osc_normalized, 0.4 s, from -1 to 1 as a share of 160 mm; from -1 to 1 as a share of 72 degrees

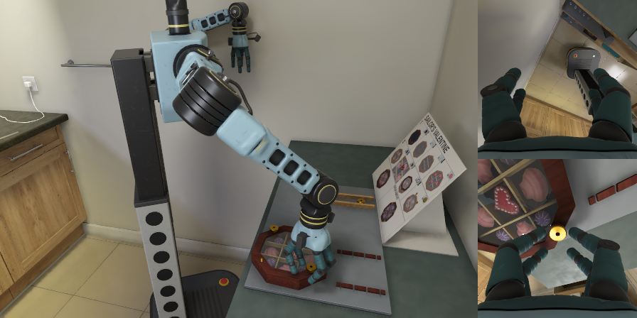R 247 -522 64, -8 -4 -100, 55 -83 -1, 32, tips 18 -24 131, 19 24 131, -19 23 131, -19 -24 131. L 322 358 376, 0 0 -100, 0 -100 0, 106, tips 19 61 131, 19 -61 131, -19 -61 131, -19 61 131. Base. Camera -32 -1072 662, 20 87 -44, 97 -24 -4

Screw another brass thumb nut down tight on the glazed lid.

[0.073, -0.037, -0.001, 0.001, -0.004, 0.566, 0.43, 0.000, 0.000, 0.000, 0.000, 0.000, 0.000, 0.000, 0.000, 0.000, 0.000, 0.000, 0.000, 0.000, 0.000, 0.000, 0.000, 0.000, 0.000, -0.90, 0.000, 0.000, 0.000, 0.000, 0.000, 0.000, 0.000, 0.000, 0.000, 0.000, 0.000, 0.000, 0.000, 0.000, 0.000]
